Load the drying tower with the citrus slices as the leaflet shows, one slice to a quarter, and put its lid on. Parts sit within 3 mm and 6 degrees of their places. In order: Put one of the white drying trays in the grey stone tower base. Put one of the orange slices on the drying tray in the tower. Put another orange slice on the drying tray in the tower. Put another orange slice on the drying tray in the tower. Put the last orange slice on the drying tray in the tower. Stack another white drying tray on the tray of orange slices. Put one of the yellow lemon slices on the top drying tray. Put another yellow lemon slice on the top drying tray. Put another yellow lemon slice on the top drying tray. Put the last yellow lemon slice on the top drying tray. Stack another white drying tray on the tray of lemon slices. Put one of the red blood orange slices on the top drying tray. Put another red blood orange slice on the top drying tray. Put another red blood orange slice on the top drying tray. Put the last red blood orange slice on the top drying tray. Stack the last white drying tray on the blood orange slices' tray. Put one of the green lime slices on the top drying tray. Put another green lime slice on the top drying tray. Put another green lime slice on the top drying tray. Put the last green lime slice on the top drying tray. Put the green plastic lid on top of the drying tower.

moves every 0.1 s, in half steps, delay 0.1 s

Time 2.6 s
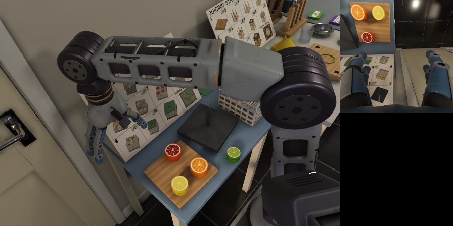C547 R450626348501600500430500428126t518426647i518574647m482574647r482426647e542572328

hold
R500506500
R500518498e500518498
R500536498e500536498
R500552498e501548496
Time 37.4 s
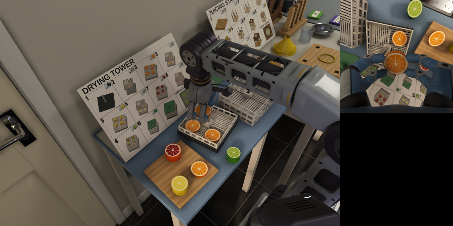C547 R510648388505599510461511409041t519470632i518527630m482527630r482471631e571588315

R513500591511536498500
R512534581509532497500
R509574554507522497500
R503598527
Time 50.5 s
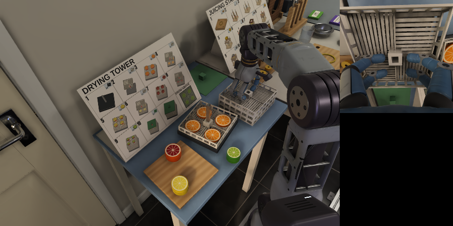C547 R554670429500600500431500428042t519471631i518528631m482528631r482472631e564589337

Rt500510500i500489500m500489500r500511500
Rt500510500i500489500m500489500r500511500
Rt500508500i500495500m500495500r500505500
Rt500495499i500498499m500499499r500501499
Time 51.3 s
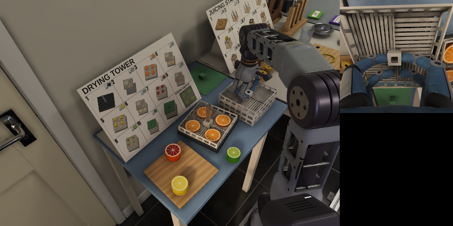C547 R554670429500600500431500428022t519478630i518515630m482512628r482488628e564589337

R500490500t500513495i500484493m500492497r500508497
R500474500r500508498
R500450500
R498426498t500510496m500494498r500506499
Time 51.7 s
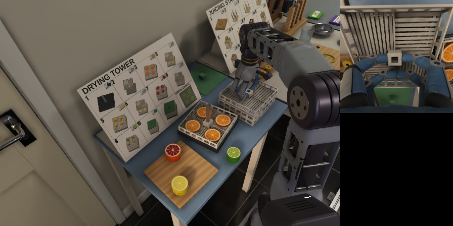C547 R554668430500600500431500428020t519479630i518516631m482506626r482494626e564589336

R487410492t499508496i500486493m500496498r500503499
R471406479500496500500t499507497i500488494m500498499r500501500
R447424464500494500500t500505498i500490496m500499500r500499501
R428450449500492500500i500492496m500501500r500498501
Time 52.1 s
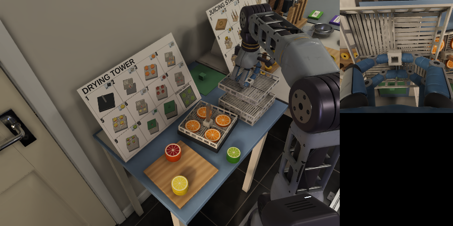C547 R552654429500600500431500428020t518479631i518516631m482506627r482494627e564588333

R413478442498490500500t500504498i500493497m500502501r500498501
R407490437498490500500i500494497m500502501r500498501
R405498437498490500500t500503498m500502501r500498501
R406498435500490502500
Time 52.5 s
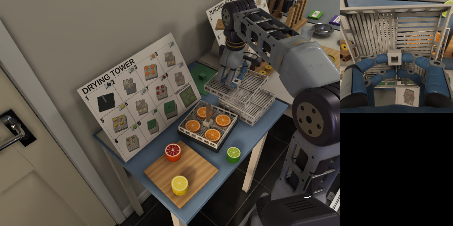C547 R535645417501600500436501423021t518479631i518516632m482508628r482492628e564588326

R413500440500490502500t500504498m500500501
R422500448500492502500t500506498i500492496m500498499r500502499
R440504461498494502500i500491495m500497498
R462512475498496502500
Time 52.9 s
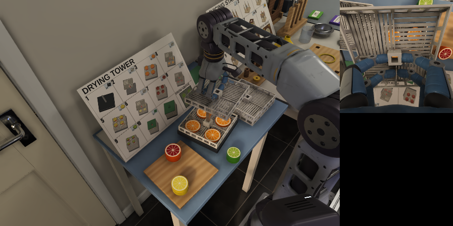C547 R518645404501600501441501419021t518478631i518516632m482509629r482491629e565588322

R482514489m500499500
R493508495i500491496
hold
hold
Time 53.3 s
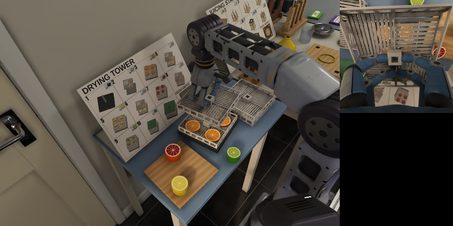C547 R512647401500600500442500418021t518479631i518516631m482507628r482492628e565588322

Rt500505498i500492497m500501500r500499500
Rt500504498i500493497
hold
hold
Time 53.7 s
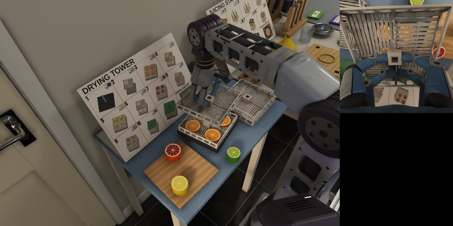C547 R512647401500600500442500418021t518478631i518516632m482508628r482492628e565588322

R500508500502500498500
R498516500
R498520500
R500522502t500505498i500492496r500501500
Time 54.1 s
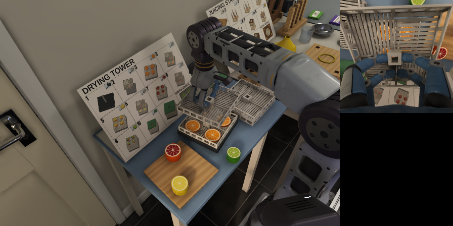C547 R512649401501600501442501418021t518478631i518516632m482508628r482491628e565588322

R500530500
R500540500
R500552500
R500558500
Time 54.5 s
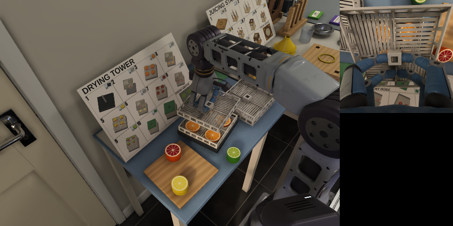C547 R512656401501600501442501418021t518478631i518516632m482508628r482492628e565588322

R500560500
R500554500
R500542502
R500528500502500500500
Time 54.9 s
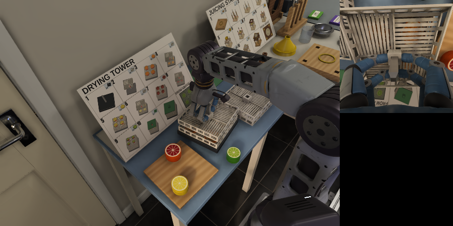C547 R512668401501600501442501418021t518478631i518516632m482508628r482492628e564588323

R500514500r500499500
R500504500t500504498i500493496
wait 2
R500502500t500502499i500496498
Rt500501500i500500501
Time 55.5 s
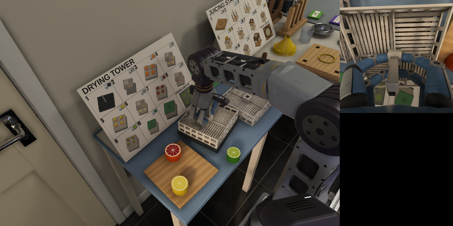C547 R512670401501600501442501418021t518478631i518516631m482508628r482491628e564588323

R500502500t500499500i500501500m500501500
Rr500499500
Rt500499500i500501500m500502500r500498500
Rt500499500i500501500m500502500r500498500
Rt500495499i500505499m500506500r500494500
Rt500494499i500508499m500513501r500488501
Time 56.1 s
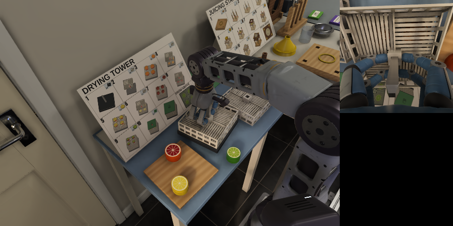C547 R512671401501600501442501418025t518477632i518518632m482510628r482490628e564588323

Rt500493501i500510499m500516502r500485502
Rt500496500i500508500m500514502r500487502
Rt500499499
Rt500502499i500502500r500495501
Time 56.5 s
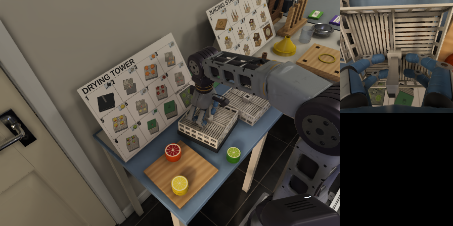C547 R512671401501600501442501418042t518469632i518527631m482525630r482476630e564588323

hold
R500492500t500499500i500502500m500503500r500497500
R500474500
R500450500r500498500
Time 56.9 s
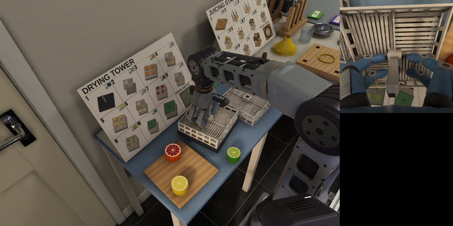C547 R512670401501600501442501418043t518470631i518529631m482529630r482471631e564588323

R500426500
R497410491
R492402478
R482422452
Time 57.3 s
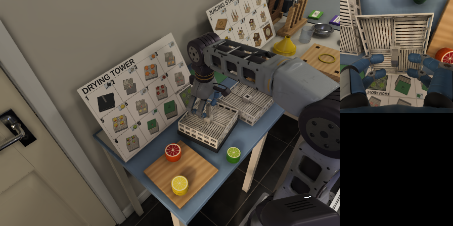C547 R512657401500600502442502418046t518469631i518531631m482531630r482469631e566588321

R473460424
R464500404498500500500
R461522398
R461532400
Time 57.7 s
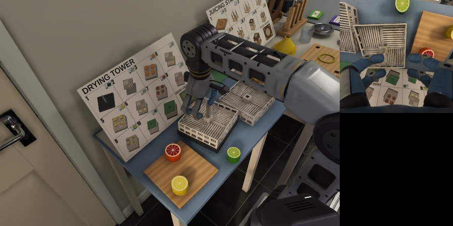C547 R508647390501600502442502418046t518469631i518531631m482531630r482469631e570588316

R461534400498500502500
R461536398
R461536398
R461536398
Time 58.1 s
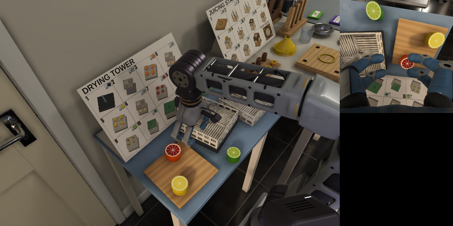C547 R499653367501600502442502418046t518469631i518531631m482531630r482469631e578589313

R461536400
R464536404496500501500
R466534415
R474534439
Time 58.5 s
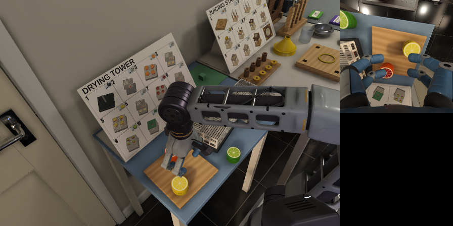C547 R492660346501600501442502418046t518469631i518531631m482531630r482469631e581589316

R485534467
R494526487
R499514496
hold
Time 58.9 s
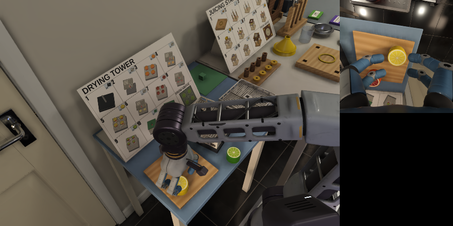C547 R488666338501600501442501418046t518469631i518531631m482531630r482469631e580588318

hold
hold
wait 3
R498518500
R498536500
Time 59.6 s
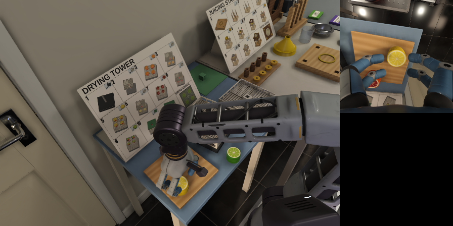C547 R488667338500600500442500418046t518469631i518531631m482531630r482469631e580588318

R498540500
R498528500
R500516500
hold
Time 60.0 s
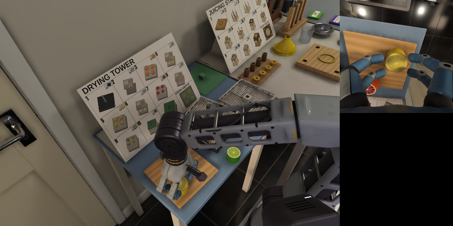C547 R488674338500600500442500418046t518469631i518531631m482531630r482469631e578588318

hold
hold
Rt500502500i500496500m500497500r500503500
R500502500t500506500i500495500m500495500r500505500
Rt500506500i500495500r500505500
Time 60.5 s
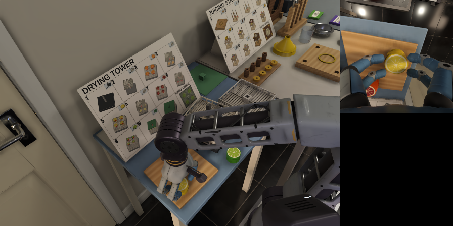C547 R488674338500600500442500418043t518470631i518529631m482530630r482470631e578588318

Rt500505500i500495500m500495500r500505500
Rt500498500i500495500m500500501r500505500
R500498500t500499499i500498499m500499499r500501499
R500484500t500501499i500495498m500496498r500505498
R501468504t500503499i500494497m500494498r500506497
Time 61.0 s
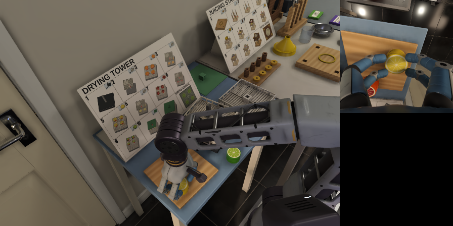C547 R488675338500600500442500418036t518473630i518525631m482527631r482474631e578588318

R511452518500500502500
R526448537497502504500
R542458562493504505500
R553478580491506505500
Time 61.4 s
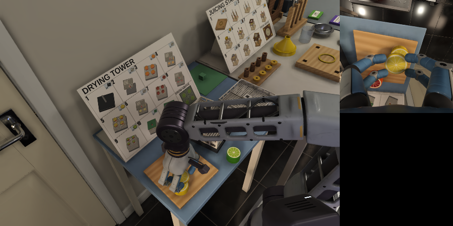C547 R489668340499600500442499418035t518474630i518524630m482526630r482474631e581589316

R560490589491508505500
R559494591493508505500
R561494592493506505500
R561494592493506505500
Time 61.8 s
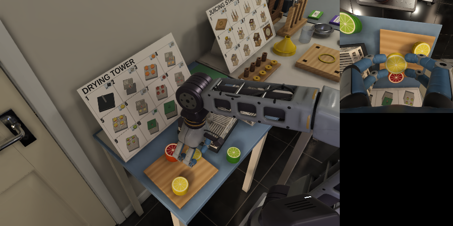C547 R500663356495600493439492421034t518474630i518524630m482525630r482474630e582589309

R559494591493506503500
R558496589493506503500
R551506578493506503500
R540518562495504503500
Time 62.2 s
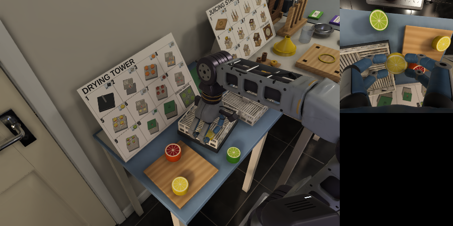C547 R513662376491599487436484425034t518474630i518524630m482525630r482474630e575589308

R522530536498502500500
R509530516
R502520502
hold
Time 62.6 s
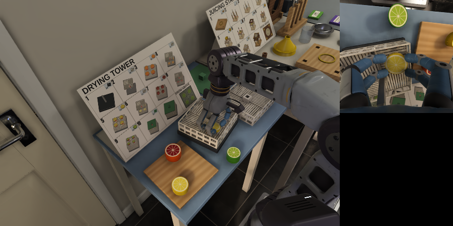C547 R518666385489598484434481427034t518474630i518524630m482525630r482474630e571588312

R500500500
hold
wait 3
R500506500t500501499i500498499m500498499r500503499
R500510500t500499500i500499500m500499500r500501500
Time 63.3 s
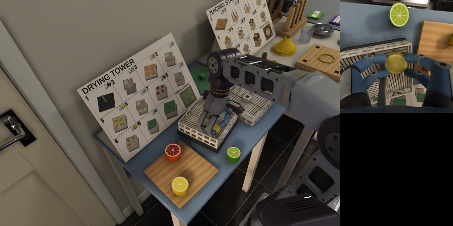C547 R518667385489598485434481427034t518474630i518524630m482525630r482474630e571588312

R500510500i500501500m500501500r500499500
R500508500t500499500
Rt500499500i500502500m500502500r500498500
Rt500497500i500505500m500504500r500497500
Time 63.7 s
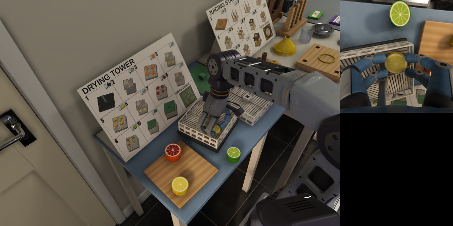C547 R518669385489598485434481427036t518473630i518525630m482526630r482473631e570588313

Rt500496500i500506500m500505500r500496500
hold
hold
R500484498
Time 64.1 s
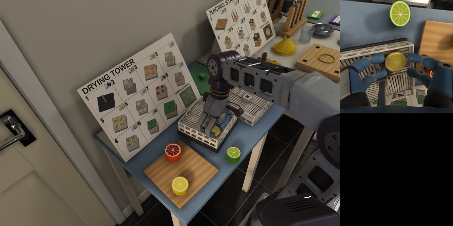C547 R518669385489598485434481427045t518469630i518530630m482530630r482470631e570588313

R497470493
R484466475502500500500
R468474452504498499500
R453484429507494495500
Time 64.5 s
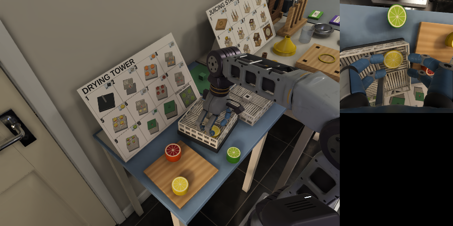C547 R518665384489598485434482427046t519468630i518531630m482531630r482469631e572588311

R445492417507492495500
R440496411507494495500
R440498411507494495500
R440498411507494495500
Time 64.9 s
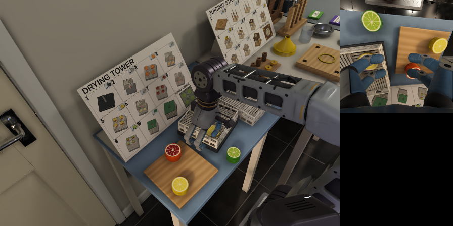C547 R507662367493599490437488423047t519468630i518531630m482531630r482469631e579589308

R440498411507494495500
R440498411507494497500
R442502415507494497500
R453516429507494497500
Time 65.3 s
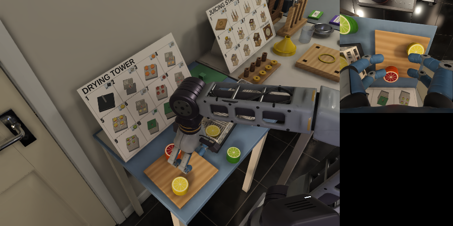C547 R495662349498600496440496420047t519468630i518531630m482531630r482469631e583589313

R464532447505496497500
R481536470
R490532486
R498520498
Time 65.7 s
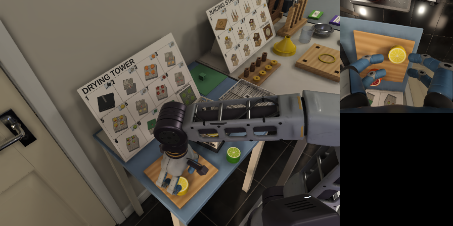C547 R488667338500600501442501418047t519468630i518531630m482531630r482469631e580589318

hold
hold
hold
hold
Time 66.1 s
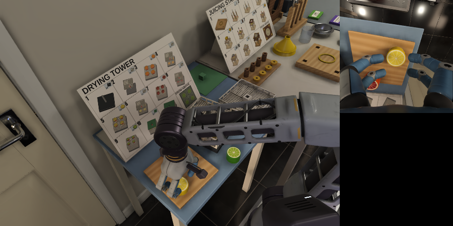C547 R488669338500600500442500418047t519468630i518531630m482531630r482469631e579588318

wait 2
R500518500
R500536500
R500540500
R500528500500498500500
R500514500
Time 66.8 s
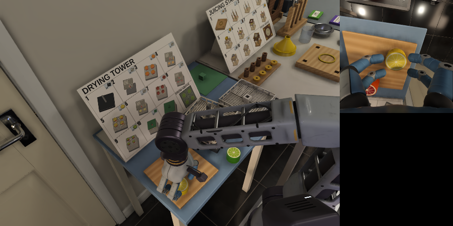C547 R488674338500600500442500418047t519468630i518531630m482531630r482469631e578588318

R500506500
hold
hold
R500502500t500501500i500498500m500499500r500502500
Rt500504500i500495500m500495500r500505500
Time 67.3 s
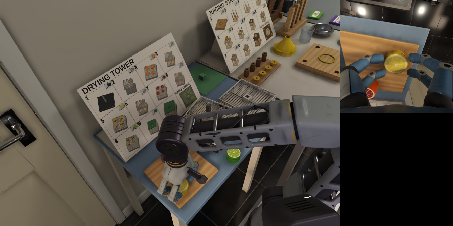C547 R488676338500600500443500418047t519468630i518531630m482531630r482469631e578588318

Rt500508500
Rt500506500i500495500m500495500r500505500
Ri500495500m500495500r500505500
R500498502t500497500i500495500m500499500r500502500
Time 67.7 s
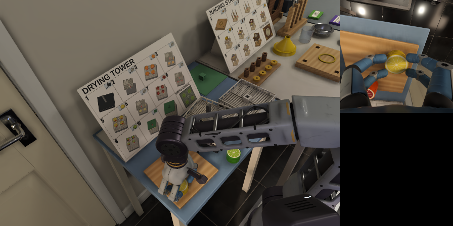C547 R488677338500600500443500418036t519474630i518526630m482528631r482474631e578588318

R500482502t500499499i500497498m500497498r500504498
R503464509t500501499i500496498m500495498r500506497
R508450534498498502500t500503499i500495498m500495498r500507497
R515446564495496503500t500502500i500496499r500506498
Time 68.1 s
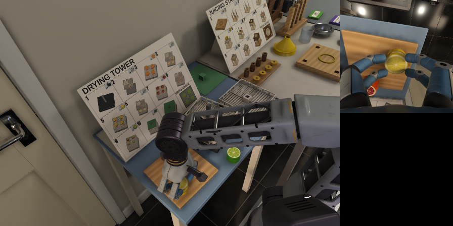C547 R488673338500600500443500418035t519473630i518524630m482526630r482474631e579588318

R521446587493496505500t500501500i500497499m500497499r500505498
R525448600493494505500m500496499
R527450604493494505500t500502499i500496498m500495498r500506497
R526450606493494505500
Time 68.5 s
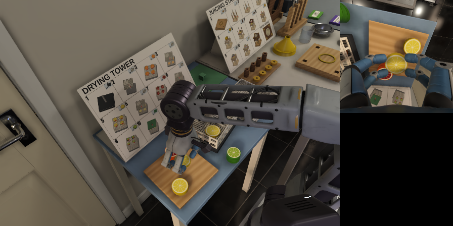C547 R492662354497600495445494416034t519474630i518524630m482526630r482474631e578588315

R526450606495494505500
R524452606495494505500r500506498
R524452606495494505500
R524464606493494505500
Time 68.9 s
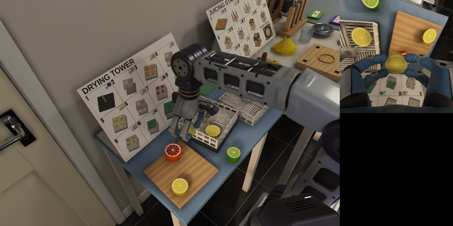C547 R496653372493599490449488415034t519474630i518524630m482526630r482474631e571588316

R522504595495494505500
R519548578495494505500
R510578546
R505586519m500496499
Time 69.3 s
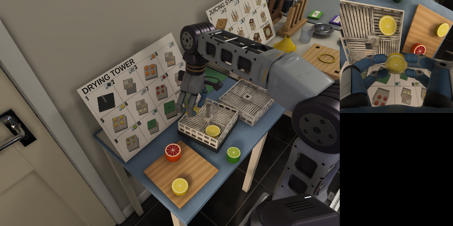C547 R501650392489598485453482414034t519474630i518524630m482526630r482474631e562588326

R500570502m500495498
R500548500
R500524500
Rt500501500i500498499m500497499r500504499
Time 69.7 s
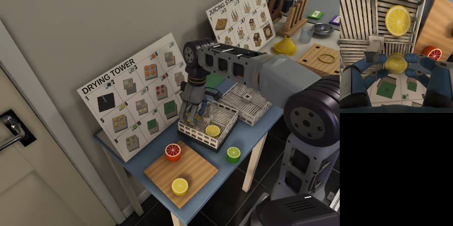C547 R502666396489598484454481413034t519474630i518524630m482526630r482474631e561588329

hold
hold
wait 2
Rt500501499
hold
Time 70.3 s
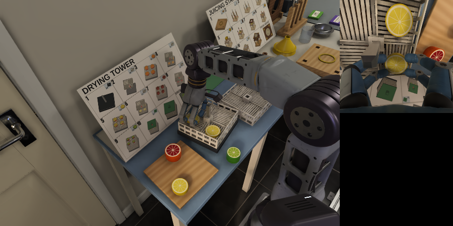C547 R502667396489598484454481413034t519474630i518524630m482526630r482474631e561588329

hold
R500504500i500499500m500498500r500502500
R500510500t500500501i500500501m500499500r500501500
R500512498t500499500i500501500m500501500r500499500
